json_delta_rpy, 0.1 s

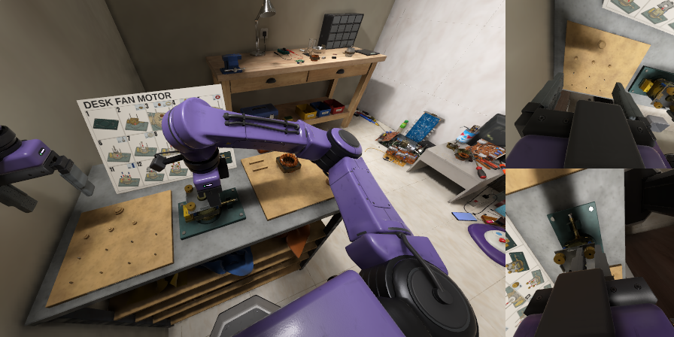R 393 -37 113, 0 -1 -100, -99 11 0, 20. L 478 269 178, 0 0 -100, 0 -100 0, 94. Base. Head -23 46. Camera 124 -32 477, 64 -27 -72, -39 -92 0

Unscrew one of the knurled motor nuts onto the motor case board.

{"right": {"position": {"x": -0.3, "y": -0.9, "z": 0.3}, "rotation": {"roll": -0.5, "pitch": -0.4, "yaw": 12.1}, "grip": 0.00}}
